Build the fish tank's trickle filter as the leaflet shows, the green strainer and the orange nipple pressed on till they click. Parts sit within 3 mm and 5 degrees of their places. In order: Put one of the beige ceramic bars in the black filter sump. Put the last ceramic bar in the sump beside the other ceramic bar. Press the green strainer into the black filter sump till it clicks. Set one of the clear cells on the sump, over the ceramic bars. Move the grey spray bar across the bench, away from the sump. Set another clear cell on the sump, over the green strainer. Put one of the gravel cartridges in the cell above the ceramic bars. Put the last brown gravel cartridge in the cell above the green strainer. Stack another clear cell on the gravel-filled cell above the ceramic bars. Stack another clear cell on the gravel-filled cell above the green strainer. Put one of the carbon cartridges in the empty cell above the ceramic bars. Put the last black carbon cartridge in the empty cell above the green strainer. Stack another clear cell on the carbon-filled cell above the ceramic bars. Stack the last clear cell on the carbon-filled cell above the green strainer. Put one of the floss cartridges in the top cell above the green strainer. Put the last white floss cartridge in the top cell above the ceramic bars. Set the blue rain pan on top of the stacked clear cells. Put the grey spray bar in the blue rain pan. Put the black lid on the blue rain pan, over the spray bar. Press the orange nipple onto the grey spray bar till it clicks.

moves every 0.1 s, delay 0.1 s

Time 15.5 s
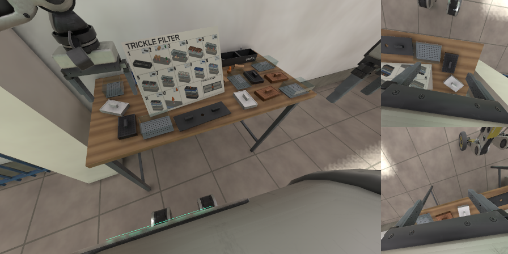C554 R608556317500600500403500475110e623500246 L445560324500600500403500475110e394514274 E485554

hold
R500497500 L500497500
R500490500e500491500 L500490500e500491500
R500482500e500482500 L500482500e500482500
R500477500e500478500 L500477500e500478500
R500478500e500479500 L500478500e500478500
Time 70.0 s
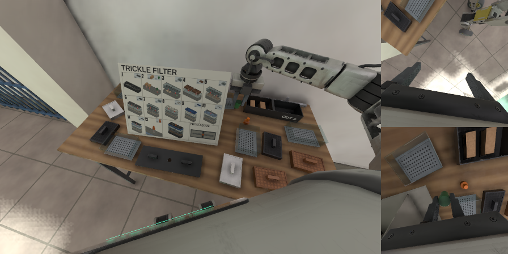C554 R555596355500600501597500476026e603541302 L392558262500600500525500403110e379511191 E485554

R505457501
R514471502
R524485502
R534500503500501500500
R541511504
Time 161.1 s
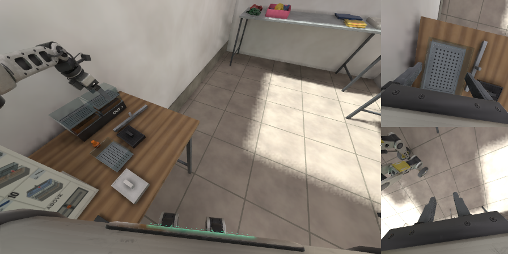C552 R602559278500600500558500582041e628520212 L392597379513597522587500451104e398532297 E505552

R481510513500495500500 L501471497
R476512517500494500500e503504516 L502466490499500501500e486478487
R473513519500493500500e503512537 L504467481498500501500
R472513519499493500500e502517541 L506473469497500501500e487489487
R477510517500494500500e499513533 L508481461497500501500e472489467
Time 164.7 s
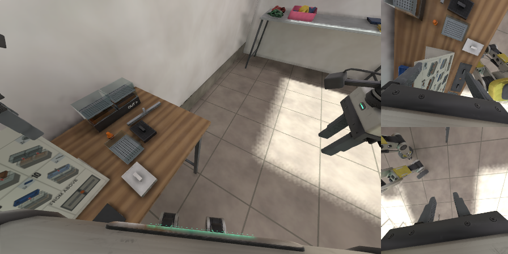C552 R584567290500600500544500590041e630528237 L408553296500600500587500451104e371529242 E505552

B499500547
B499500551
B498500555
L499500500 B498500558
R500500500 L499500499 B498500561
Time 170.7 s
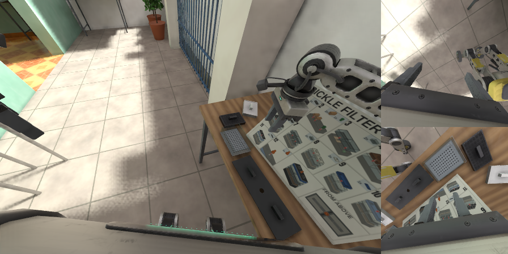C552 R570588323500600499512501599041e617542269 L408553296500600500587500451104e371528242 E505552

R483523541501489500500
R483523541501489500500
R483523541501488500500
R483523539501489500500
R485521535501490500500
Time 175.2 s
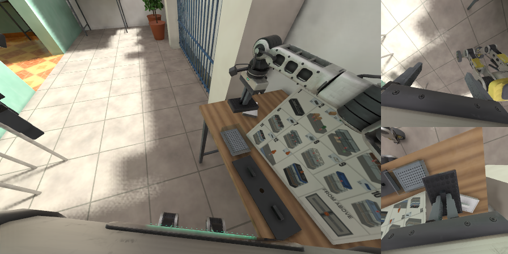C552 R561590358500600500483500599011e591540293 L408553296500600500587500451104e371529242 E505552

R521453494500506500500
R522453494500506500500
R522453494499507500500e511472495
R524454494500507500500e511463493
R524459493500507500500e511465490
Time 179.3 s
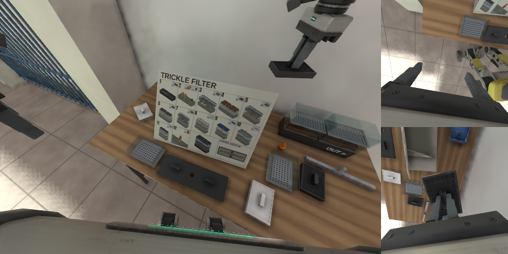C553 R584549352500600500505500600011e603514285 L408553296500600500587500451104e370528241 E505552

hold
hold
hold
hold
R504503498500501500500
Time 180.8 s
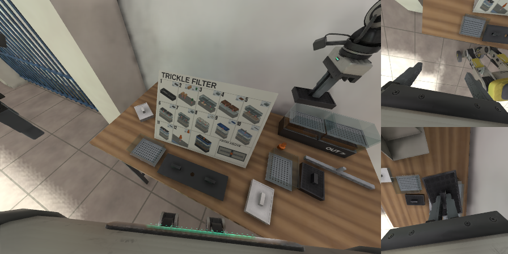C552 R612570340500600500533500594011e619525268 L408553296500600500587500451104e371528242 E505552

R530521487500509500500
R521515491500506500500
R512509495500503500500
R506504498
R502501500500501499500
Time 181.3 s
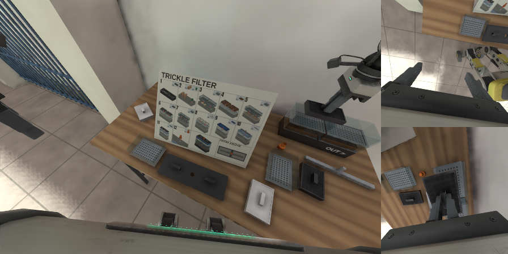C552 R626580333499600500546500589011e623528261 L408553296500600500587500451104e371528242 E505552

R500500500
R499499500500500500500
R500499500
hold
hold
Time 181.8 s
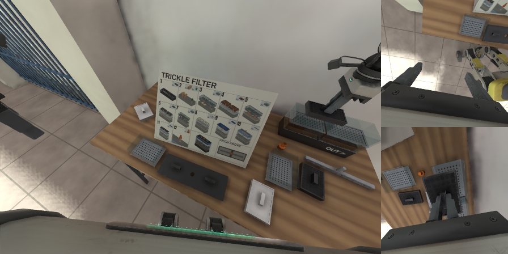C552 R627580333500600500546500589011e623528261 L408553296500600500587500451104e371528242 E505552

R500503506
R501506512
R501509515
R500512514
R500519508
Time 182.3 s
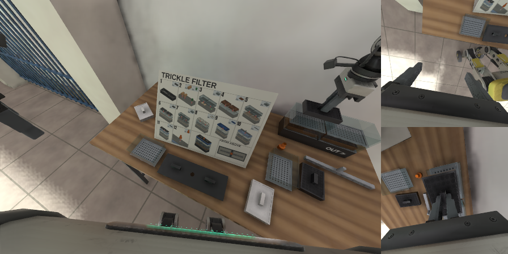C552 R627583338500600500546500589011e621529266 L408553296500600500587500451104e371528242 E505552

R500524503
R501523500
R500519500
R500514500
R500510500
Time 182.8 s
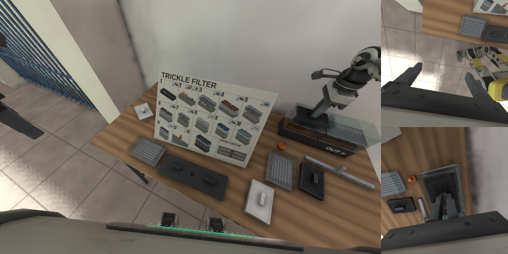C552 R627594340500600500546500589011e619533268 L408553296500600500587500451104e371528242 E505552

R500507500
R499505500
hold
hold
hold
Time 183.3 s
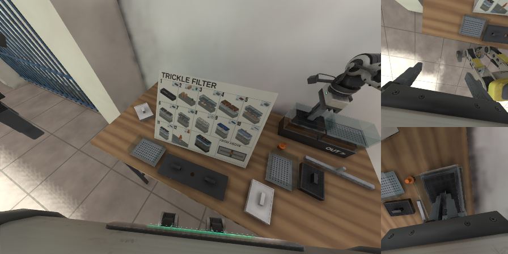C552 R627597340500600500546500589011e618535269 L408553296500600500587500451104e371528242 E505552

E491500
E469500
E442500
E426500
E431500
hold
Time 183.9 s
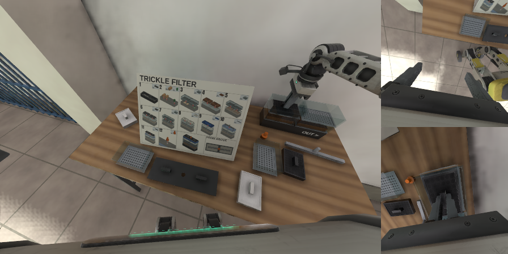C552 R604597362500600500528500596011e609535291 L398553277500600500595500469104e371528217 E494552

hold
hold
hold
hold
hold
hold
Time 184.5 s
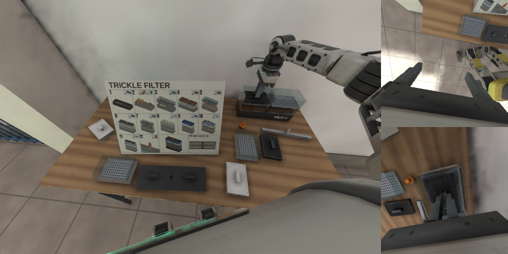C552 R583597377500600500513500599011e599535307 L392553261500600500599500484104e375528197 E485552

R500502500500500500525
hold
hold
hold
R500498500
R500495500
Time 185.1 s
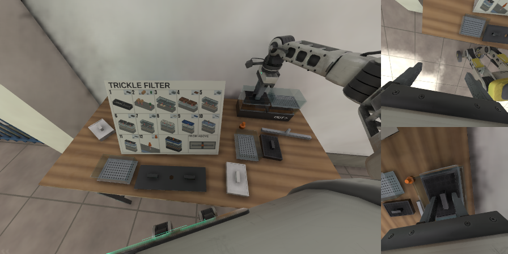C552 R582598377500600500513500599036e599535307 L392553261500600500599500484104e375528197 E485552

R500489499
R501480497
R501475492
R503476481500501500500
R504482470
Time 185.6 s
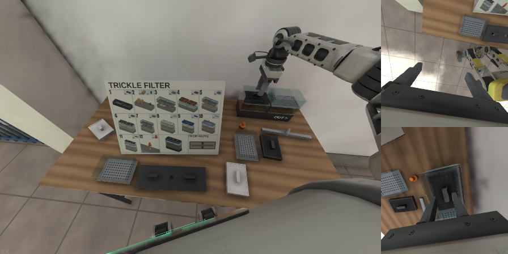C552 R583590375500600500513500599036e601532305 L392553261500600500599500484104e375528197 E485552

R506492460500502500500
R506500453
R507507452499502501500
R506511454499503501500
R506514456
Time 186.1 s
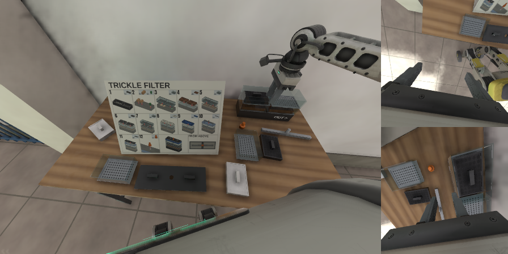C552 R586586353500600501516499599036e616529288 L392553261500600500599500484104e375528197 E485552

R506517457499502500500
R506520458499502500500
R505520460500502501500
R504520463500502501500
R504518468
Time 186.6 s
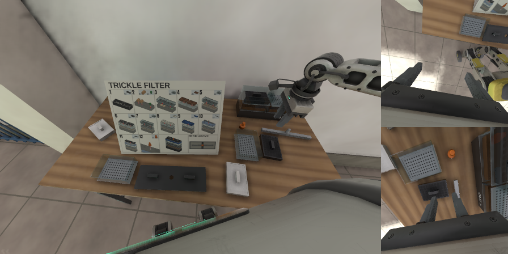C552 R588596330500600501520499598036e625526269 L392553261500600500599500484104e375528197 E485552

R503513478499501500500
R502507488
R501504495
hold
hold
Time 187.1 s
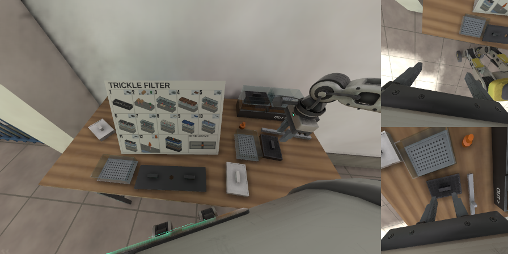C552 R590602320500600500522500598036e627524262 L392553261500600500599500484104e375528197 E485552

hold
hold
R500509500500500500530
R501518500
R501526501
R501530501
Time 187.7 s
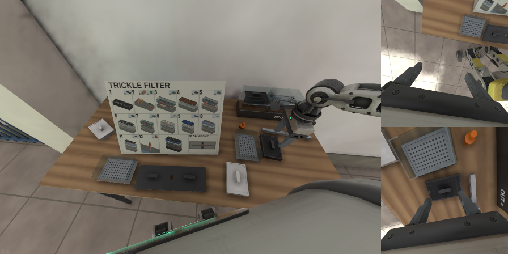C552 R590607320500600500522500598066e626524263 L392553261500600500599500484104e375528197 E485552

R500527500
R500520500
R500514500
R500510500
R500507500
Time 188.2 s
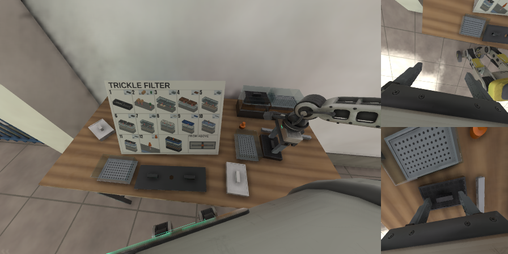C552 R590619320500600500522500598066e625527268 L392553261500600500599500484104e375528197 E485552

R500505500
hold
hold
hold
R500500500500500500460
R500500500500500500460
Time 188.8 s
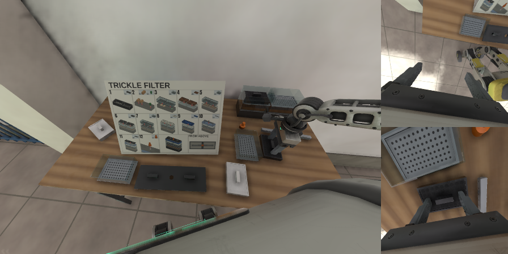C552 R590621320500600500522500598066e625528269 L392553261500600500599500484104e375528197 E485552

R500500500500500500460
R500500500500500500490
R500500500500500500490
R500500500500500500490
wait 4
R500496500
R500491500
R501482503500502500500
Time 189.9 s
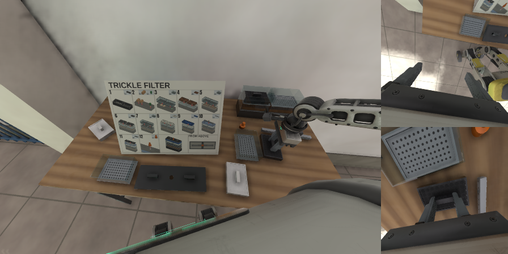C552 R590620320500600500522500598039e625528269 L392553261500600500599500484104e375528197 E485552

R503474506500504500500
R505469510500508500500
R507466515500513500500
R509467519500516500500
R510468521500517500500
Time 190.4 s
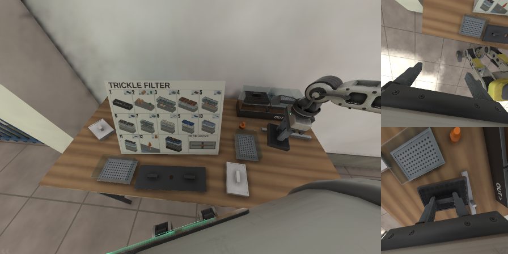C552 R593604325500600500537500593039e626525266 L392553261500600500599500484104e375528197 E485552

R510469521500517500500
R510469521500517500500
R510469522500517500500
R510471522500517500500
R510476521500518500500
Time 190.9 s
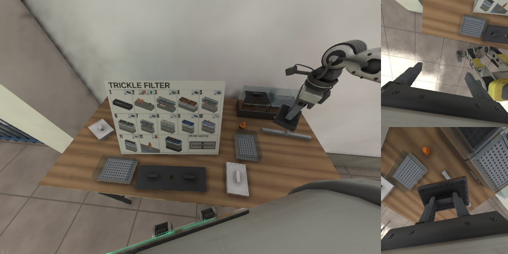C552 R599587337499600500565500576039e625526269 L392553261500600500599500484104e375528197 E485552

R510482521500518500500
R510489521500517499500
R510495521500517499500e493500516 Le499500500
R511499521500517500500e494500516
R511500522501517500500e493501516
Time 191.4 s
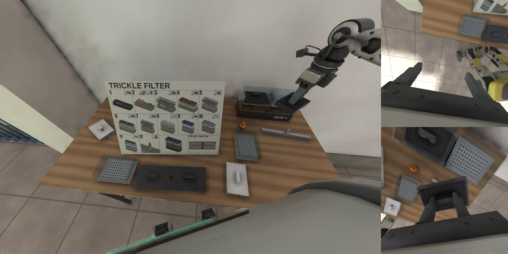C552 R604581348499600500586501550039e622528277 L392554261500600500599500484104e375529197 E485552

R510500521500518499500e492502517
R510499521500518499500e491500518
R510500521500517500500
R510500522501517500500
R510500522501517500500
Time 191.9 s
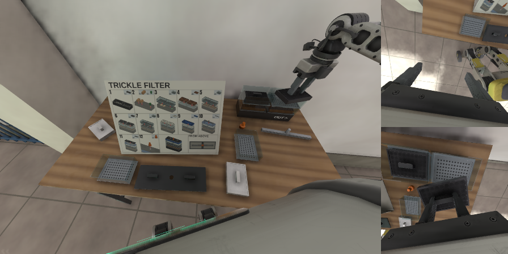C552 R610580360499600500598501519039e617527287 L392553261500600500599500484104e375529197 E485552

R510500521500517500500
R509500519500516499500
R508500517501514499500
R506499512501510500500
R503499507500506500500
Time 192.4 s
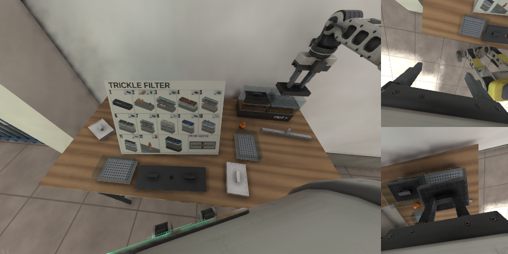C552 R615580370499600500599501490039e609528298 L392553261500600500599500484104e375529197 E485552

hold
R501500501
hold
hold
hold
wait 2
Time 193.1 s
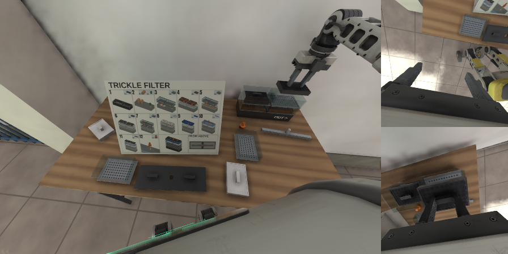C552 R616580372500600500599500486039e607528300 L392553261500600500599500484104e375529197 E485552

R500508500
R500517501
R500523501
R500525500
R500523499
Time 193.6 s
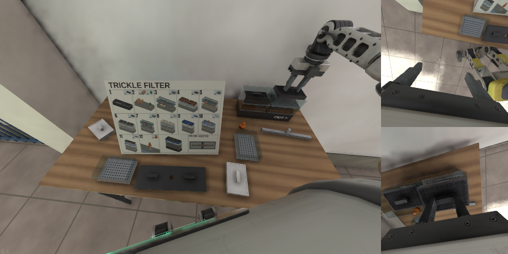C552 R616588372500600500599500486039e606530300 L392553261500600500599500484104e375529197 E485552

R500519500
R500514500
R500511500
R500507500
R500504500
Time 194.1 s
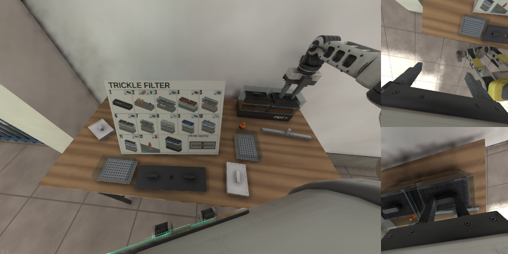C552 R616597372500600500599500486039e606534301 L392553261500600500599500484104e375529197 E485552

R500502500
hold
hold
R500501500500500500521
hold
hold
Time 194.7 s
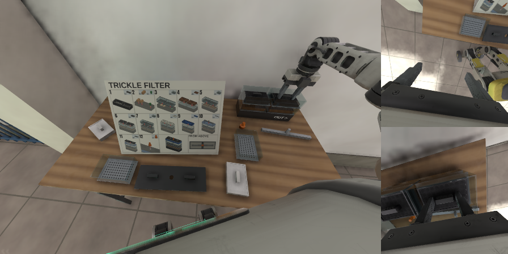C552 R616597372500600500599500486060e606534301 L392553261500600500599500484104e375529198 E485552

hold
R500498500
R500495500
R499488499
R497480497
R492476492
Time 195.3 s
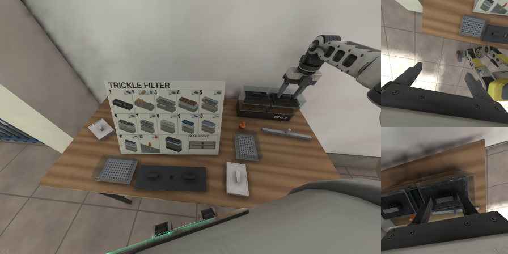C552 R616595372500600500599500486060e606533300 L392553261500600500599500484104e375529197 E485552

R485477486
R479484479
R473492474
R470498471
R469500470
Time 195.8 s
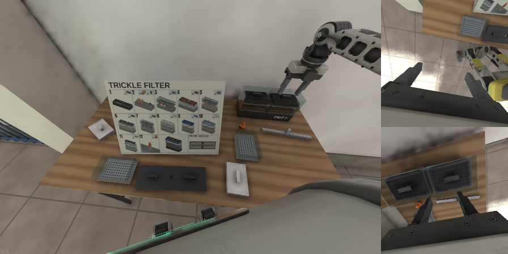C552 R606585363500600501599500486060e614529291 L392553261500600500599500484104e375529198 E485552

R469502470
R468504470
R468506470
R469508470
R469510469
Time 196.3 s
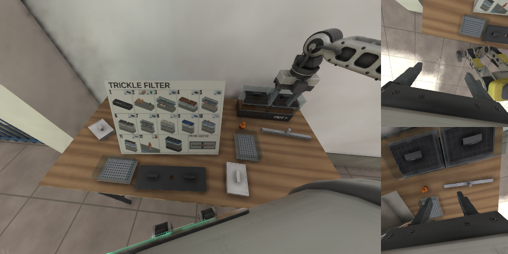C552 R589586347500600501599500486060e620528281 L392553261500600500599500484104e375529198 E485552

R469512470
R469514470
R469516470
R471517472
R474517475
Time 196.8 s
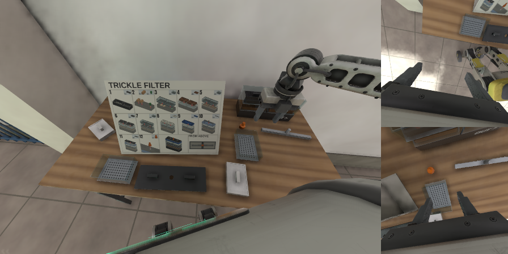C552 R572593330500600501599500486060e622529278 L392553261500600500599500484104e375529198 E485552

R480514480
R487509487
R493505494
R497502498
hold
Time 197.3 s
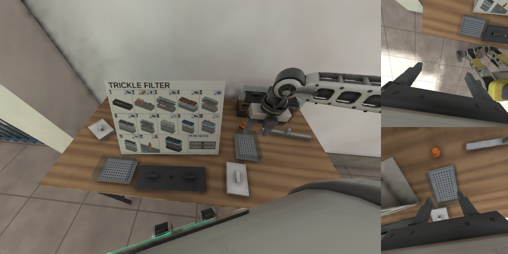C552 R563600321500600500599500486060e621531280 L392553261500600500599500484104e375529198 E485552

R500500500500499500500
hold
hold
R500507500500500500540
R500514500500500500540
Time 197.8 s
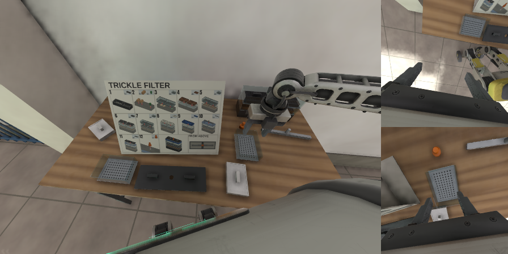C552 R562600321500600500599500487060e620531280 L392553261500600500599500484104e375529197 E485552

R501520500500500500529
R501524500e497503505
R501528499e496502507
R500528500e496506506
R500523500
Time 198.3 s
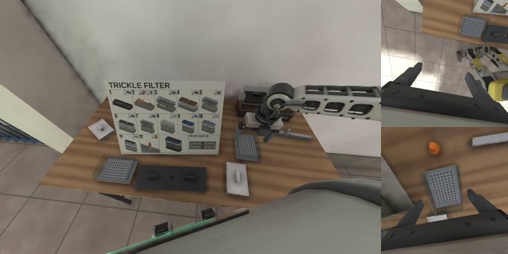C552 R563611321500600500599500487107e619533283 L392553261500600500599500484104e375529197 E485552

R500517499
R500511500
R500507500
R500504500
hold
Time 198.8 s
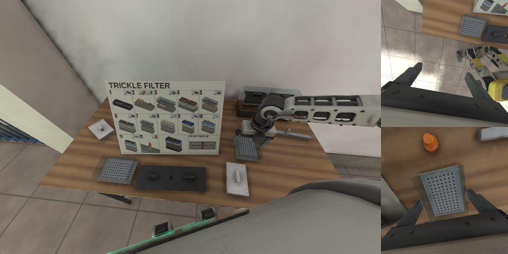C552 R563620321500600500599500487107e618536284 L392554261500600500599500484104e375529197 E485552

hold
hold
R500500500500500500460
R500500500500500500460
R500500500500500500460
R500500500500500500490
